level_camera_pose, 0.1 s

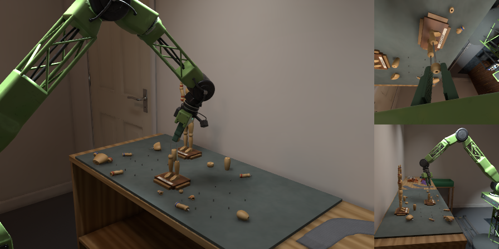R -43 453 1342, -39 91 12, -30 0 -95, 19. Base. Camera 1487, 0 28 96, 100 -1 0
R489613585461591512470500405019 B500500500

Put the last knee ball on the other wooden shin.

R489614585461591512470500405000
